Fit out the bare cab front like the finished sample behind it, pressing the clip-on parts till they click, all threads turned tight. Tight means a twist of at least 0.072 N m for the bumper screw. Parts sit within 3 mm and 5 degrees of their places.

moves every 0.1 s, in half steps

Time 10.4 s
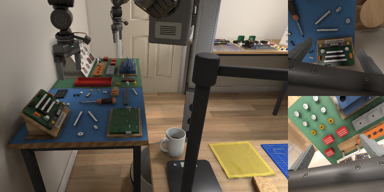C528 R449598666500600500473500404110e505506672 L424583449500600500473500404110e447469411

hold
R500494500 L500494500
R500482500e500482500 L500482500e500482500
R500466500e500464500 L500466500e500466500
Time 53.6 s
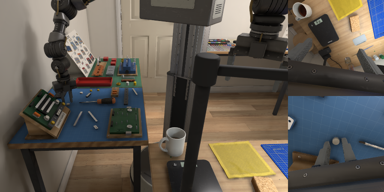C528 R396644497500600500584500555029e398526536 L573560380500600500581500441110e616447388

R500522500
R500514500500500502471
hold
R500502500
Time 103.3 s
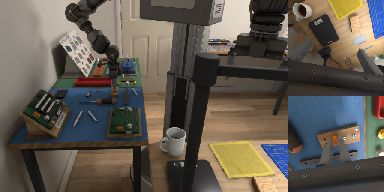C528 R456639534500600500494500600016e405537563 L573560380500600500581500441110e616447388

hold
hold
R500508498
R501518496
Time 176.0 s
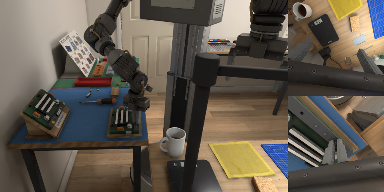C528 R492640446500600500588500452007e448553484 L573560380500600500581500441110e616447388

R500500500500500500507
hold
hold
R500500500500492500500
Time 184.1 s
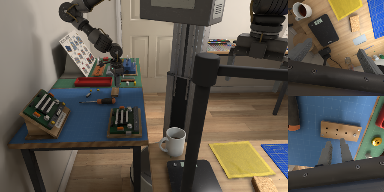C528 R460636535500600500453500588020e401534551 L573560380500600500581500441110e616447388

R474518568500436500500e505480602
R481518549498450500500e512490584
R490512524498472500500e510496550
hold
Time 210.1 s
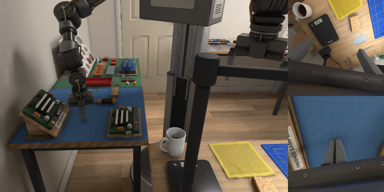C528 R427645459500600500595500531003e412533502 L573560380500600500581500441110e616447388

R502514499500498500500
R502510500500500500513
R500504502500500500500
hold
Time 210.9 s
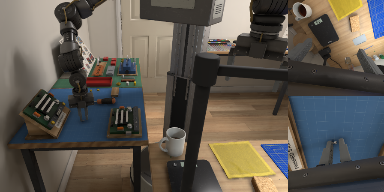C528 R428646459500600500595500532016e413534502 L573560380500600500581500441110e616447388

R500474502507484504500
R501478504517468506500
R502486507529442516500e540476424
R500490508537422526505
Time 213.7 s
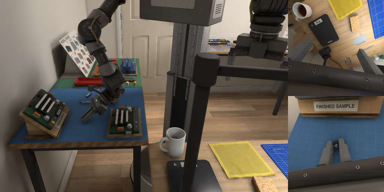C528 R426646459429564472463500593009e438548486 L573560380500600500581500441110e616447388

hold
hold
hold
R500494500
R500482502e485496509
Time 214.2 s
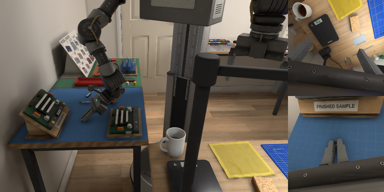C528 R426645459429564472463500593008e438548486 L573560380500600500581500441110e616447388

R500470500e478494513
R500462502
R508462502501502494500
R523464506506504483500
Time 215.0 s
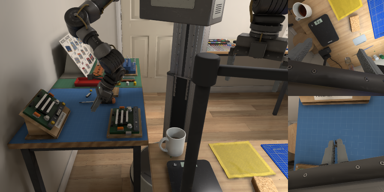C528 R439633461449584483469501595008e426536487 L573560380500600500581500441110e616447388

R638500525523518419500
R639502521517518418500
R639502521514518415500
R638498519511518416500
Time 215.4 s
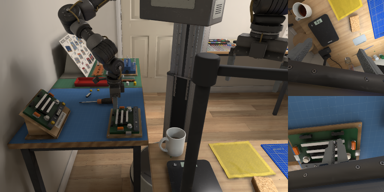C528 R466632466499600500482500598008e419536495 L573560380500600500581500441110e616447388

R620498514509516424500
R595502510506514437500
R559510505503510457500
R528516503500506477500
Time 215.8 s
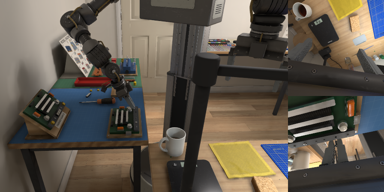C528 R488633469547588504493500600008e417543505 L573560380500600500581500441110e616447388

R508516502
R502510500
hold
hold
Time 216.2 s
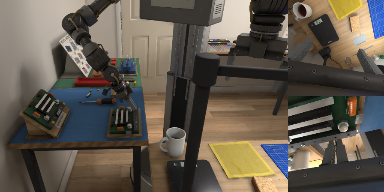C528 R490635469550586503494500600008e418545507 L573560380500600500581500441110e616447388

hold
R498502501
R498506501501500502500
R498508501
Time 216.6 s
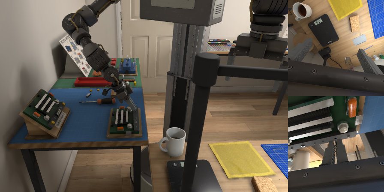C528 R489636469550587503494500600008e418545507 L573560380500600500581500441110e616447388

R500508500
R500508500
R502506500
R500504500
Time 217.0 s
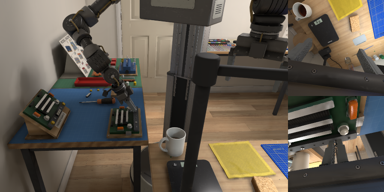C528 R489637469549587503494499600008e419546506 L573560380500600500581500441110e616447388

hold
R500500500
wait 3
R500502500
R500506500
R500508500
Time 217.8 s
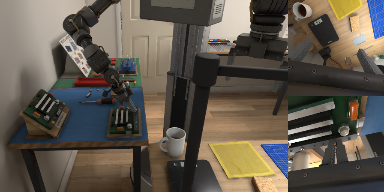C528 R489638469549587503494500600008e419546506 L573560380500600500581500441110e616447388

hold
hold
hold
R500500500500500500510
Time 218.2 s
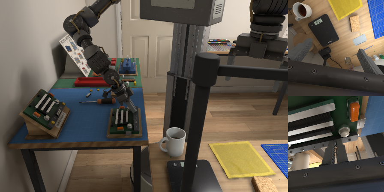C528 R489638469549587503494500600008e419547506 L573560380500600500581500441110e616447388

R500500500500500500506
hold
hold
hold
hold
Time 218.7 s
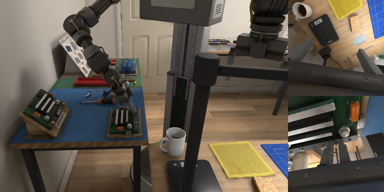C528 R489638469549587503494500600014e419547506 L573560380500600500581500441110e616447388

R500494500
R500480500
R498472501498496508500e491478485
R495474503496486522500
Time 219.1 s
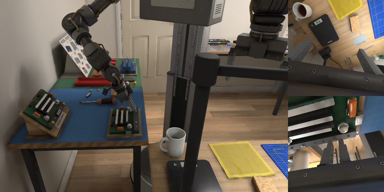C528 R489635469546589503492500600014e418545506 L573560380500600500581500441110e616447388

R495484503494464531500
R497494503491434537500
R497500503489410534503
R498500501487398528500
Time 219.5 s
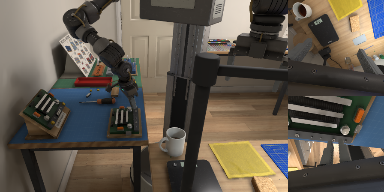C528 R488633470524597511455501589014e425539490 L573560380500600500581500441110e616447388

R496500501487396519500
R498500501486396513500e547472438
R498500501487396509500
R500500500488396505500
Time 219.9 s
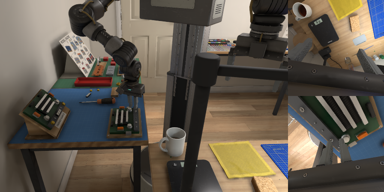C528 R488634470503599511404500528017e434534478 L573560380500600500581500441110e616447388

R502500499489394501500
R503500497490394499500
R505500497492394498500e513496489
R505500497494394499500e505502497
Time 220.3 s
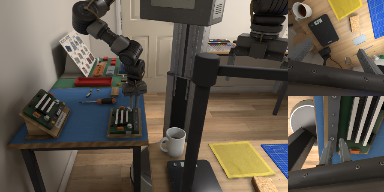C528 R488634469498600505406500465017e439530473 L573560379500600500581500441110e616447388

R506500500495394497500e499506504
R504500501497394497500e497504505
R504500499497392495500e494504507
R506500500499392496500
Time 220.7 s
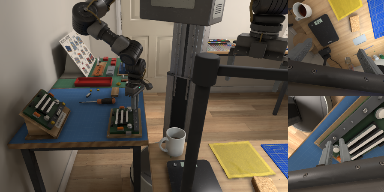C528 R489634469499600500463500407017e438531474 L573560380500600500581500441110e616447388

R506500500499392496500e497502503
R506500500499394498500e500502502
R504500501500408498500e496510509
R504500501500430500500
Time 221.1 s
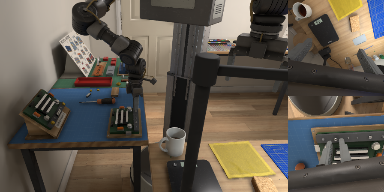C528 R491634469500600500529500404017e438532474 L573560380500600500581500441110e616447388

R502500500500456500500
R502500500500480500500
hold
hold
hold
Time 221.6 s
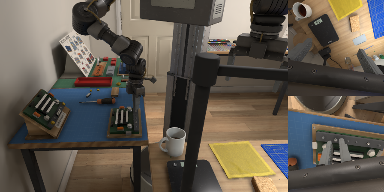C528 R491634469500600500542500409017e439531473 L573560380500600500581500441110e616447388

R498508501
R498518501
R500524502
R500522500
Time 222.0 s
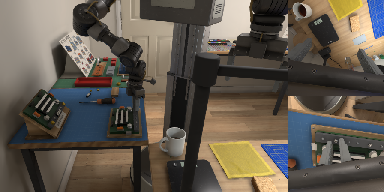C528 R491636469500600500542500409017e439533474 L573560380500600500581500441110e616447388

R500516500
R500510500
hold
hold
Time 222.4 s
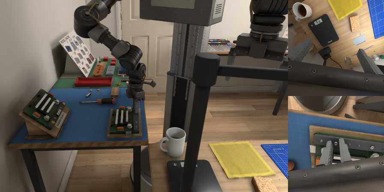C528 R491639469500600500542500409017e439535475 L573560380500600500581500441110e616447388

R500500500500500500483
hold
hold
R500500500
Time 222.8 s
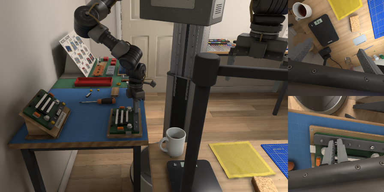C528 R491639469500600500542500409008e439535475 L573560380500600500581500441110e616447388

hold
hold
R500502500500546500500
R500502500500594500500
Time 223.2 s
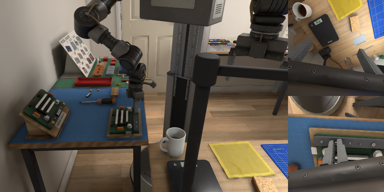C528 R491639469500600500524500403007e439535476 L573560380500600500581500441110e616447388

R500502500500620500500
R500504500498622500500
R500504500498622500500
R500504500500624500500
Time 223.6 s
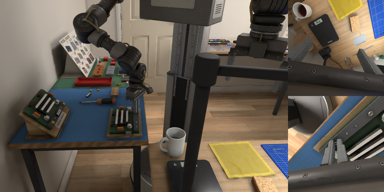C528 R491639469500600500445500417007e437542482 L573560380500600500581500441110e616447388

R500504500500624500500
R500504500500622500500
R500504500500624500500
R500504500500624500500e501522521
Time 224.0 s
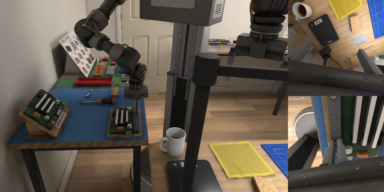C528 R491639469500600500401500486007e437549488 L573560380500600500581500441110e616447388

R500504502498622500500e499512512
R500504502500622500500e500502502
R500504502500624500500e500502502
R500504502500624500500e502500499
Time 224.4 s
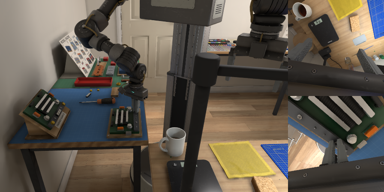C528 R491639469500600500424500565007e436550489 L573560380500600500581500441110e616447388

R500504502500622500500e502502500
R500504502500622500500e501502502
R500504500500624500500e500500500
R500504500500622500500e501504504
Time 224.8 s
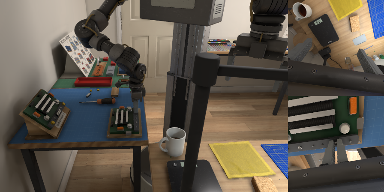C528 R491639469500600500486500599007e437550489 L573560380500600500581500441110e616447388

R500504500500624500500e500504502
R500504500500624500500e500506506
R500504500500624500500e500500500
R500504500500622500500e500502502
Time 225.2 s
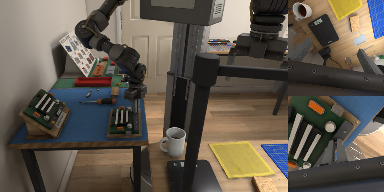C528 R491639469500600500572500569007e437550490 L573560380500600500581500441110e616447388

R500504500500624500500e500500500
R500504500500624500500
R500504500500622500500e503520521
R500504500500616500500
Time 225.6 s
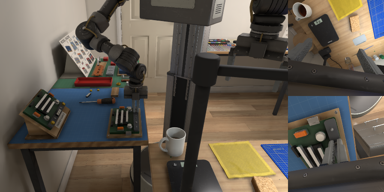C528 R491639469500600500600500492007e437552492 L573560380500600500581500441110e616447388

R500504500500576500500
hold
R500504500500508500500
hold
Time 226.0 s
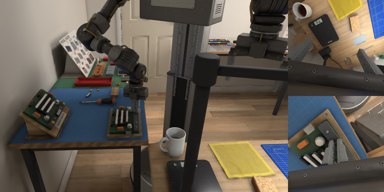C528 R491639469500600500595500469007e438554494 L573560380500600500581500441110e616447388

hold
R500504500500500500510
R500504500500500500507
hold
hold
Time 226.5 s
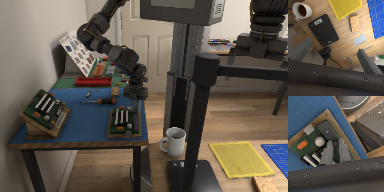C528 R491640469500600501595500469014e438554494 L573560380500600500581500441110e616447388

R500498500498474500500e492482483
R500496500498426500500e489462464
R500496500500386500500
R500498500502372500500e497460462
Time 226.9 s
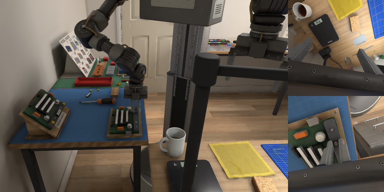C528 R491639469500600500599500511014e436549488 L573560380500600500581500441110e616447388

R500500500502370500500
R500500500500370500500
R500500502500372498500
R498498501500370500500
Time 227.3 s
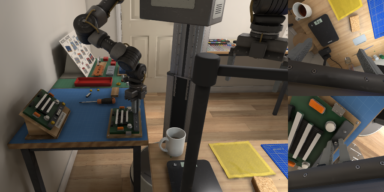C528 R491639469500600500554500584014e437543483 L573560380500600500581500441110e616447388

R500498500500370500500
R502500500500372500500
R500500500500370500500
R500500500500370500500e505486487
